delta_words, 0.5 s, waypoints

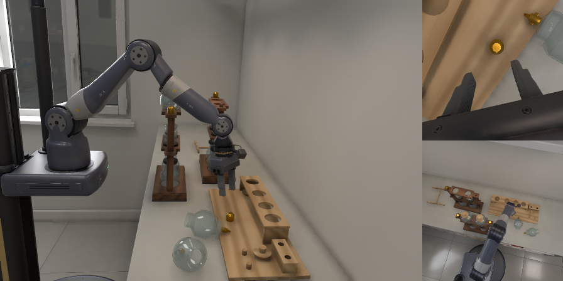R 81 464 1010, 13 99 -10, -58 0 -82, 52. Base. Camera 1399, 2 28 96, 100 -5 0

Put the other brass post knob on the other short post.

R right 1 down 16 near 14 tipaway 0 B500500500
